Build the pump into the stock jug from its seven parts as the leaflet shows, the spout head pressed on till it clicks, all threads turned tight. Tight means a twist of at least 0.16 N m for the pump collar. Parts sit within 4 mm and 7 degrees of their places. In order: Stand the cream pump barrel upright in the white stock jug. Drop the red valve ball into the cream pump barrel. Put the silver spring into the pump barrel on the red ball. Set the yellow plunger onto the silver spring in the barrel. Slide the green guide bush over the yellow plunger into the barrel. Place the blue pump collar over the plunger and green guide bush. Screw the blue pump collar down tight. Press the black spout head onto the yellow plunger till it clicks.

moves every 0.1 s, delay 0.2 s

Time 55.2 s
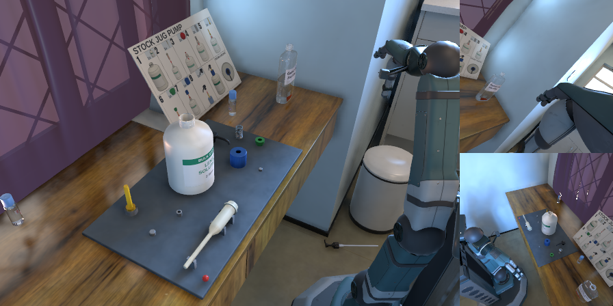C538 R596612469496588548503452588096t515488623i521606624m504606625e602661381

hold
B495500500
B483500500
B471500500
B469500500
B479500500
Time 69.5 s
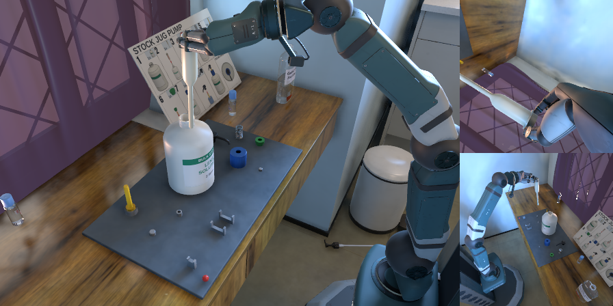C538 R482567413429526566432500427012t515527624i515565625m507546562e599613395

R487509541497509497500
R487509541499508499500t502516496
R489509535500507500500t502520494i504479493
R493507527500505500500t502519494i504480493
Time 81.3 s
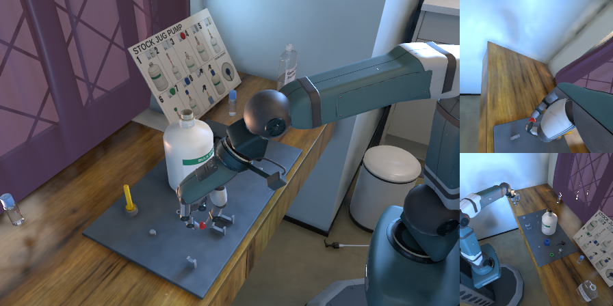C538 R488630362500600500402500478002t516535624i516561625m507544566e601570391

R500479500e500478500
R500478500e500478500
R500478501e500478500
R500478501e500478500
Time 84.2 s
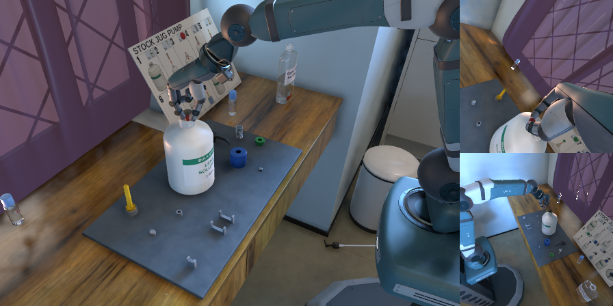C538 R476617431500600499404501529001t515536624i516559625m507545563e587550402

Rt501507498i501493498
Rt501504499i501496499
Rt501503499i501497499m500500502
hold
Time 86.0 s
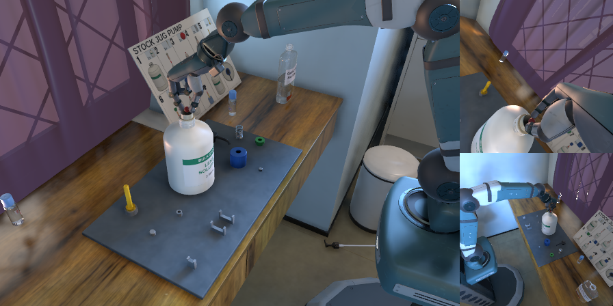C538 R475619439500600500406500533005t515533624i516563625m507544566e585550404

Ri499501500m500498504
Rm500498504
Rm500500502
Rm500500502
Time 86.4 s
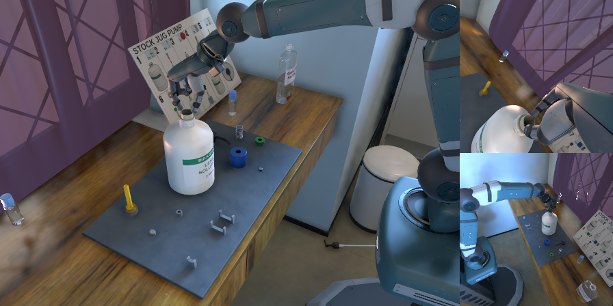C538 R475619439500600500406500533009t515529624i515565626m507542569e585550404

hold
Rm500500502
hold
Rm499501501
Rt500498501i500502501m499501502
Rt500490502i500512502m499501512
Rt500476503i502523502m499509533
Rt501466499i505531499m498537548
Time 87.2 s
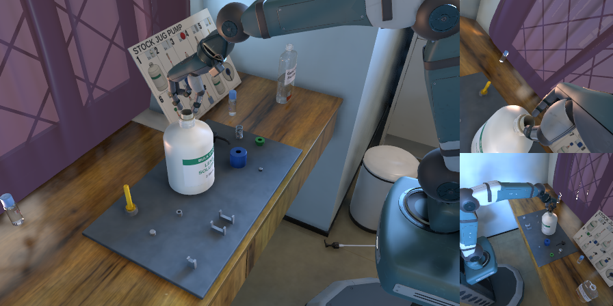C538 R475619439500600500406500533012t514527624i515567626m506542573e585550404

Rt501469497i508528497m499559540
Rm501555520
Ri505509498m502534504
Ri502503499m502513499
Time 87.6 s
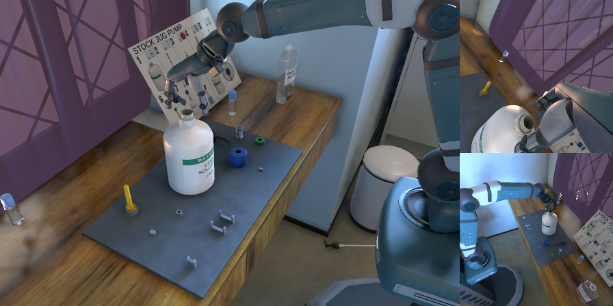C538 R475619439500600500406500533084t515493625i521601626m504584625e585550404

hold
hold
R502500504500501500500t500515501i500488501m500488500
R506501509500503500500
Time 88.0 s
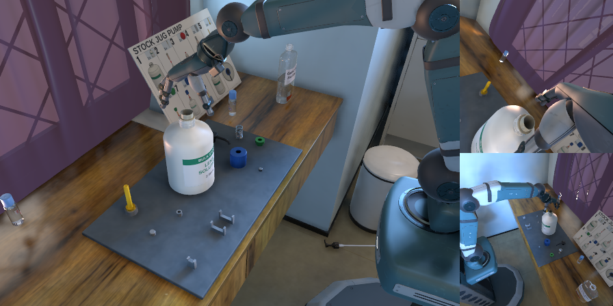C538 R475619439500600500406500533096t515488623i524605625m507606625e585550404

R512510519500505500500t500514501i500488500m500488500
R518520527500506500500t500511500i500491499m500488500
R522528533500508500500t500512500i500490500m500488500
R524530536500509500500t500512500i500488500m500488500
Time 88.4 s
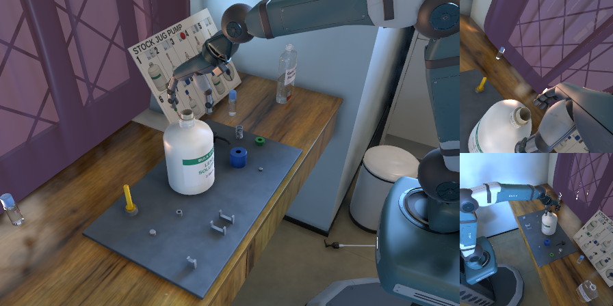C538 R479623446500600500408500539071t515505625i524590625m507592625e586550405

R525531538500509500500t500510500i500488500m500488500
R525531538501508500500t500501500i500499500m500499500
R524529536501508500500t500505499i500498499m500497499
R522528534500508500500t500502500i500497500m500496500
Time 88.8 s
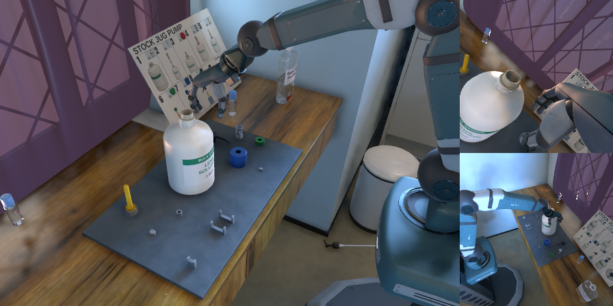C538 R489636460500600500413500550046t515517625i524577625m506578625e587550408

R523529535500508500500t500503500m500495500
R524531537500508500500t500499500i500500501m500501500
R525531538500509500500t500505500i500498500m500499500
R525531537500509500500t499500500i500499500m500499500
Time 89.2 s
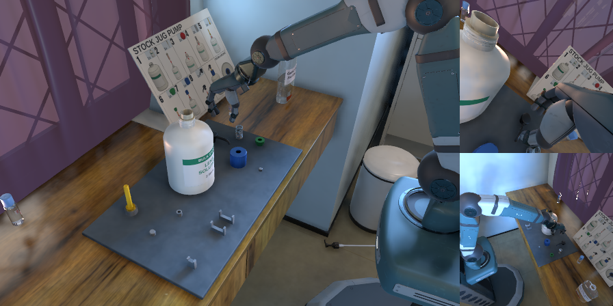C538 R498648474500600500420500560042t516519625i524575626m506576625e585552414

R524528535500508500500t500504500i500497500m500497500
R521524530501506500500t500499500i500499500
R513515519501504500500
hold
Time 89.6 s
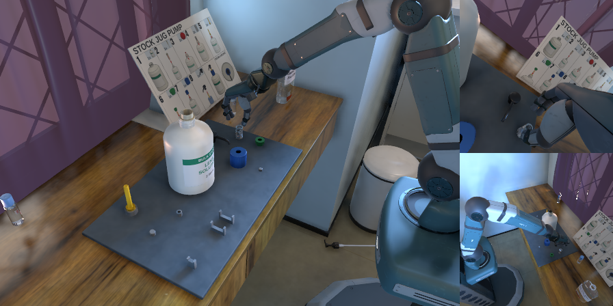C538 R507659487500600500427500569038t515521625i524574626m506574625e583555421

hold
hold
hold
R498508499t500501500i500499500
R497515498500499500500t500505499i500497499m500498499
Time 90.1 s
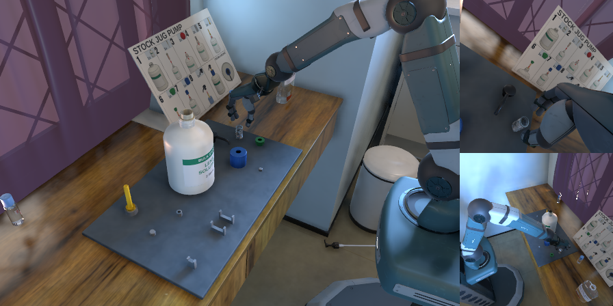C538 R508661489500600500428500570039t515520625i524574626m506574625e583556422

R496519499t500504500i500496500m500496500
R498516499t500504500i500498500m500498500
R499510499t500501500i500499500m500498500
Rt500504500i500498500m500499500
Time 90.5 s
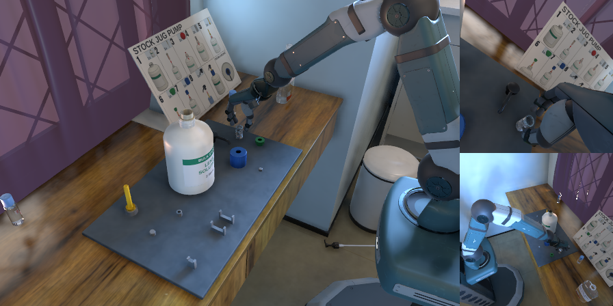C538 R507667488500600500428500569033t515523624i524571625m506572625e580558425

Rt500499500i501500500m500501500
Rt500503499i500498500m500499500
Rt500504500i500496500m500496500
Rt500504500i500495500
Ri500495500m500496500
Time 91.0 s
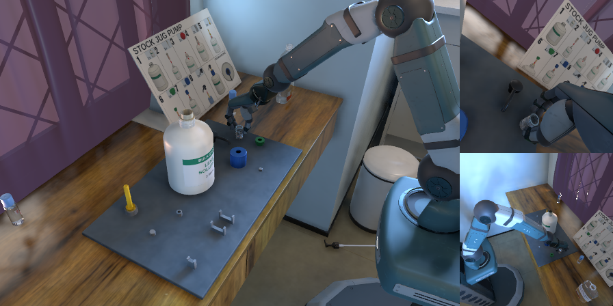C538 R507668488500600500428500569029t515526624i524569625m506571625e579558425

Rt500503500i500495500m500496500
Rt500503500i500495500m500496500
Rt500503500i500495500m500496500
Rt499499500i500499500m500496500
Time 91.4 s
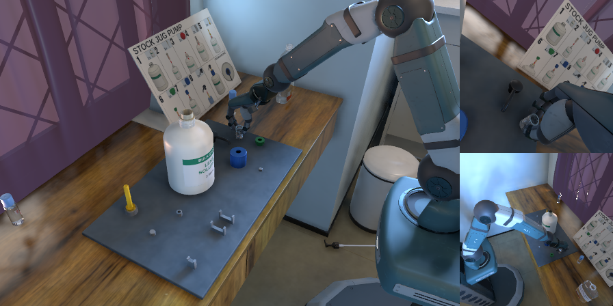C538 R507668488500600500428500569019t516530624i524563625m506565625e579558425

Rm500496500
Rm500496500
Rt500504499i499497499m500500499
Rt501509498i499495499m500499499
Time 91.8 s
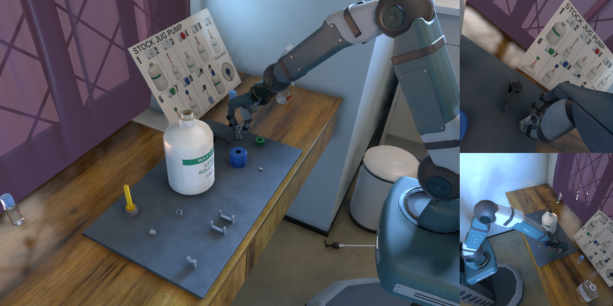C538 R507668488500600500428500569017t515529624i524561626m506561625e579558425

Rt501508498i499496499m500500499
Rt501508498m500498499
Rt501508498i499495498m500497499
hold
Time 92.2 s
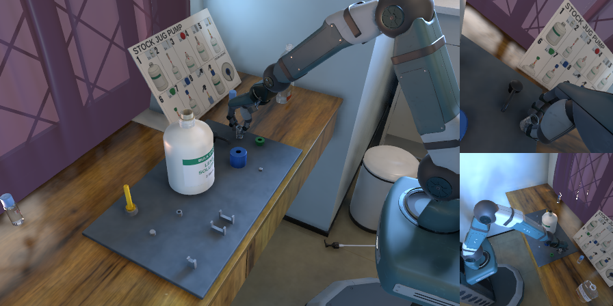C538 R507668488500600500428500569015t515531624i524561626m506562625e579558425

hold
R499490500t501508498
R498480498499499499500
R493470492498498497500
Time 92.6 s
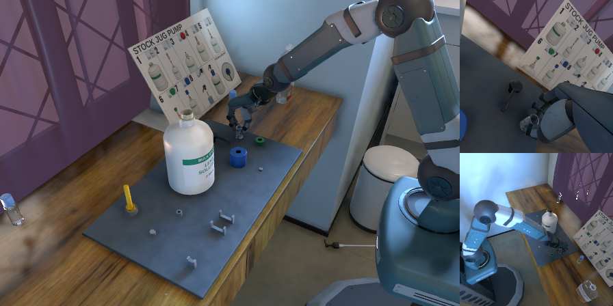C538 R507668488500600500428500569015t515531624i524560625m507561625e580558425

R488466485496496496500
R483462478495495495500
R480460474495493494500
R478458472495493493500t501510498i499494499m500496499
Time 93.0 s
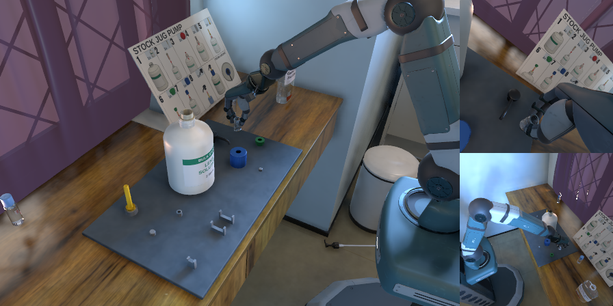C538 R504656484504600496425505566015t515531624i524560625m507561625e583555419

R478459471495493493500t501511497
R478459469495493493500t501512497i499493498m499495498
R478460468496493494500
R477461468497493496500
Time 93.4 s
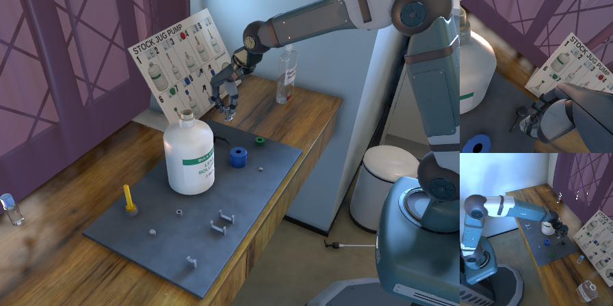C538 R496639473514599490420517557014t515532624i524560626m507561625e582554415

R477461467498492497500
R477462465499492498500
R477465463499492499500
R476469461499491499500
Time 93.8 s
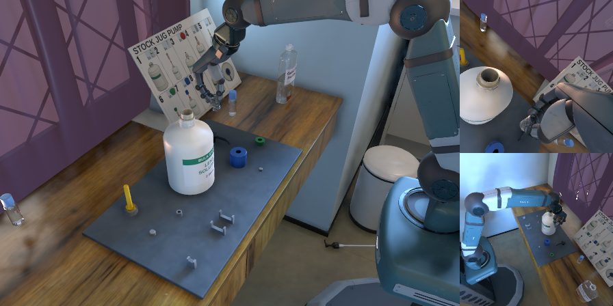C538 R487622460520597489415523547014t515532624i524560625m506561625e579554412

R475475460499491499500
R477488464499492499500
R481498471499494500500
R489503483500497500500
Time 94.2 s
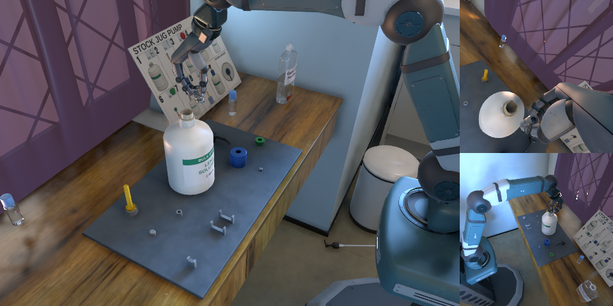C538 R477610445523597491410525536014t515532624i524560625m506561625e574556409

Rt501507498i499495498m500498499
R500500498500500500500
hold
R500501499t501508498
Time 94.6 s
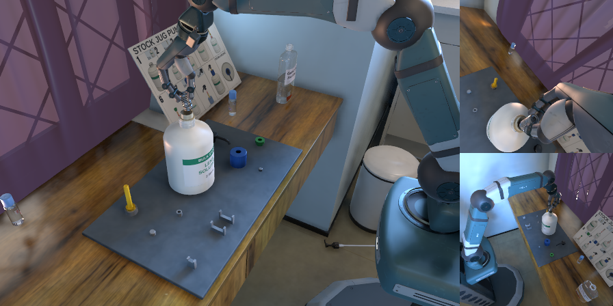C538 R473611439524597491409525533014t515531624i524560625m506561625e572557408

R500505500500501502500
R499508500500502504500
R497507500500502503500
R496504501500501502500
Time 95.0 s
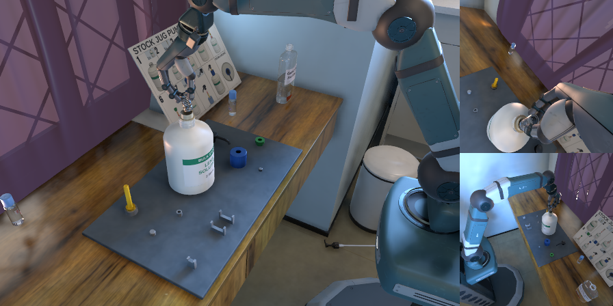C538 R473612439522597491409524533014t515531624i524560625m506561625e573556408

R496503501500500502500
R499503500501500504500
R503504499503500508500
R507506498504500512500
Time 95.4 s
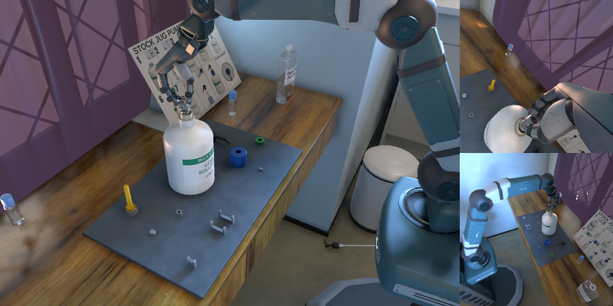C538 R472614439519598491408520535014t515531624i524560625m506561625e574556407

R509508497505500515500
R509510497505500515500
R506507498503500510500
hold
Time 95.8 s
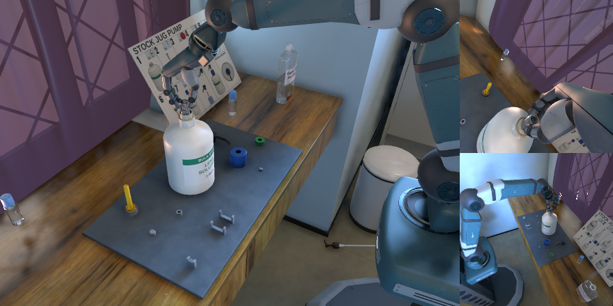C538 R474617438501600498407502535014t515531624i524560625m506561625e585550403

hold
hold
hold
Rt501504499i500497499m500498499
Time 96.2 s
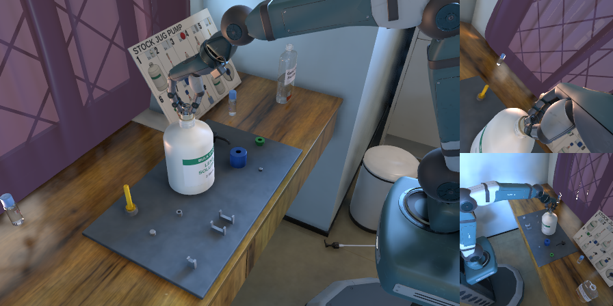C538 R474618438495600500407496536014t515531624i524560625m506561625e587550403

Rt500501500i500499500m500499500
Rt500498500i500502500m500502500
Rt500496500i500504500m500504500
Rt500493500i500509500m500508500
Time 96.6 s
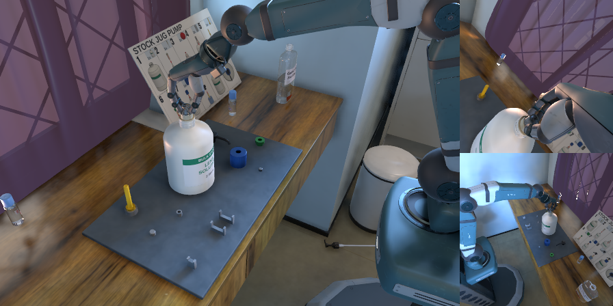C538 R474618438495600499407496536016t515530624i524561625m506561625e587550403

hold
Rt500497500
hold
Rm501501500
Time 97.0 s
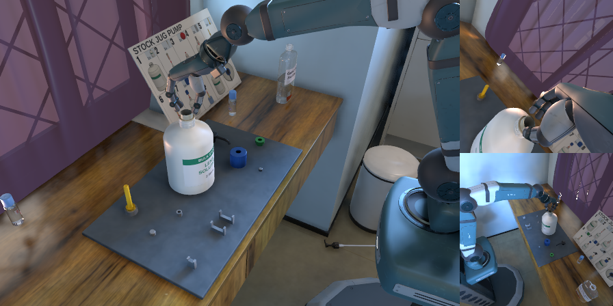C538 R474618438496600499407496536030t515524624i524569625m506569625e587550403

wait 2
R498495498500499500500
R494492494500498500500
R486494485500496500500
R477501476500494500500
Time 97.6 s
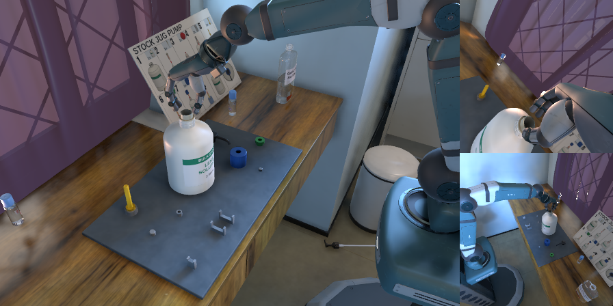C538 R474617438496600500406496535031t515524624i524570625m507570625e586550403

R469510471500493499500
R466518469500493499500
R468527471500493499500
R470533475500494500500
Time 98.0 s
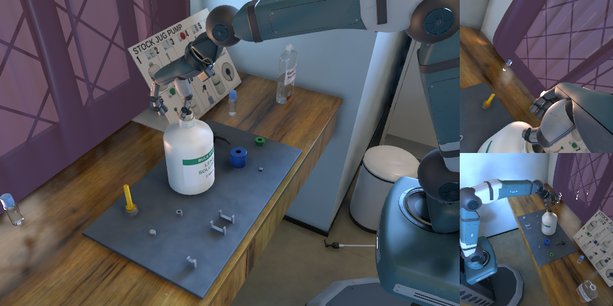C538 R464619428497600499404497527031t515524624i524570625m507570625e577553403

R473539481500495500500
R475543484500496499500
R474543484500496499500
R473540483500496500500
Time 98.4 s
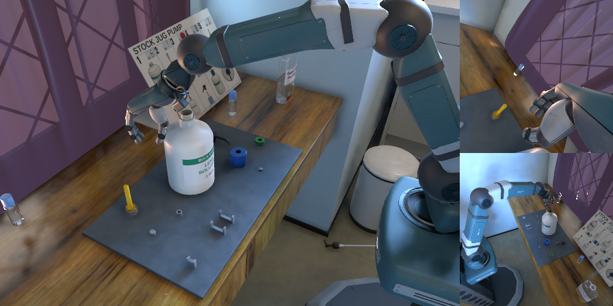C538 R452633419498600500402498519031t515524624i524570625m507570625e564561402

R475531483500496500500
R479521485500497500500
R487510490500498500500
R495504496
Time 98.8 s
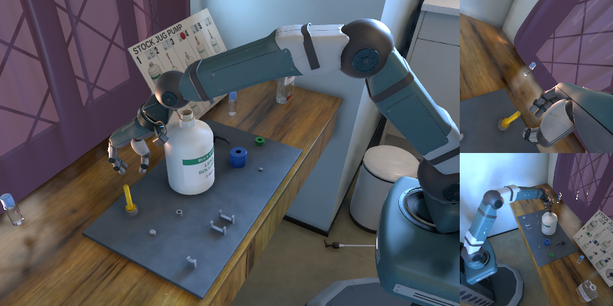C538 R441648413500600500401500514031t515524624i524570625m507570625e553570402

hold
hold
R501511497
R501522495500499500500t501505500i499498500m500498500
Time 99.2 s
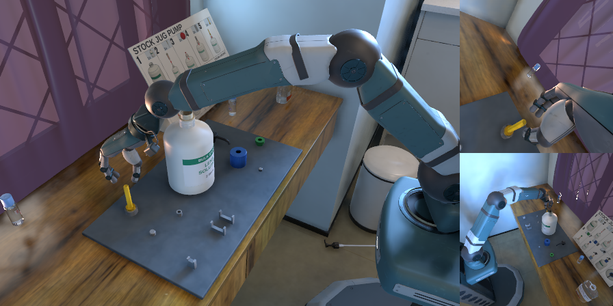C538 R439650411500600500401500513031t515524624i524570625m507570625e552571401

R501527495t500505500i500495500m500496500
R500524497
R500515499t500501500i500499500m499500500
Rt501508498i499496499m500497499
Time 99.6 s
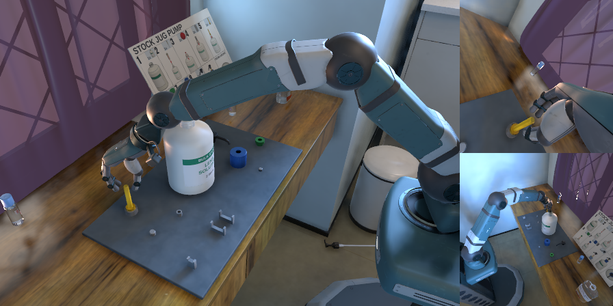C538 R439658410500600500401500512024t515528624i524567625m507568625e550573401

Rt500501500i500499500m500498500
Rt500503499i500497499
Rt500500501i500497501m500497501
Rt500502501i500496501m500496501
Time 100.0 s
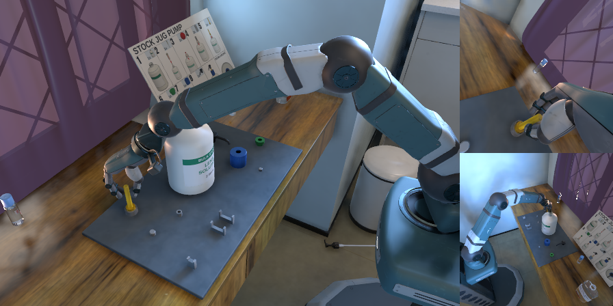C538 R439660410500600500401500512017t516532624i524564625m507565625e549574401

Rm500496501
Rt500504500i500494500m500495500
Rt500505500i500493500m500494500
Rt500505500i500493499m500494499
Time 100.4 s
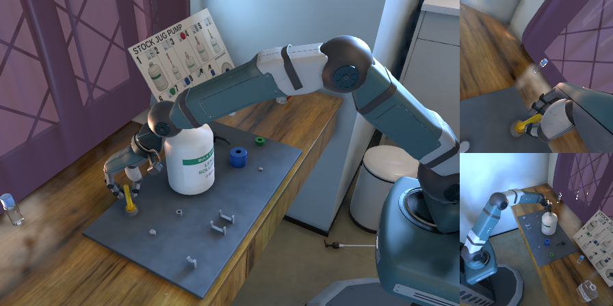C538 R439660410500600500401500512012t515533625i524560626m507561626e549574401

Rt500504500i500493499m500494499
Rt500504499i500496499m500497499
Rt501512495i499494497m499495497
Rt502520492i498492497m499492496
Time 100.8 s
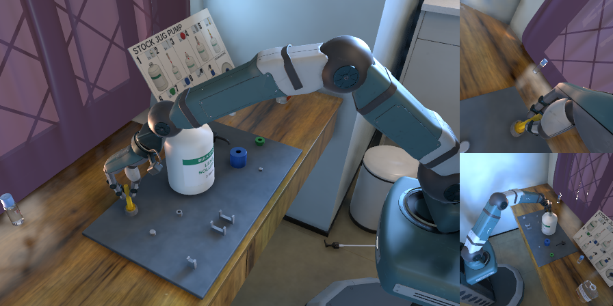C538 R439660410500600500401500512004t515536625i524554626m507556626e549574401

Rt502520491i497492496m499491495
Rt501518493m500490495
Rm500489495
hold
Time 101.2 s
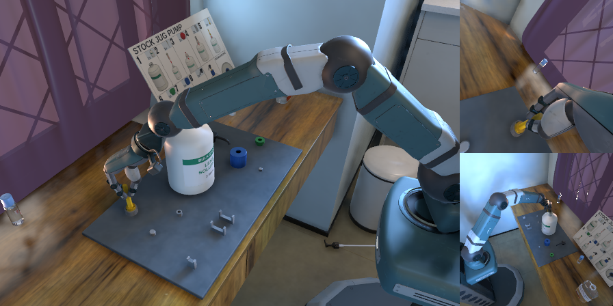C538 R439660410500600500401500512000t516539623i524552625m506557625e549574401

Rm499490495
hold
R501498499
R501488500m499488494
